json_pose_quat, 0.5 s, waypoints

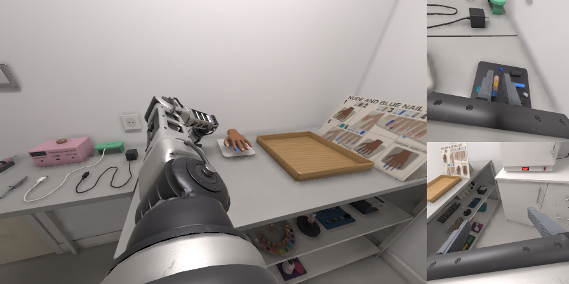R 379 -301 242, 76 49 -42, 55 -84 0, 110. L 21 773 50, -76 28 -58, 34 94 0, 18. Base. Head 78 27. Camera 59 90 395, 19 87 -45, 98 -21 0
{"right": {"position": [0.379, -0.301, 0.242], "rotation": [0.153, -0.808, -0.241, -0.515], "gripper": 0.110}, "left": {"position": [0.021, 0.773, 0.050], "rotation": [0.449, -0.153, -0.876, -0.081], "gripper": 0.018}, "base": [0.000, 0.000, 0.000], "head": [1.360, 0.471]}

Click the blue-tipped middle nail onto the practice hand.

{"left": {"position": [0.023, 0.775, 0.026], "rotation": [0.447, -0.150, -0.879, -0.075]}}
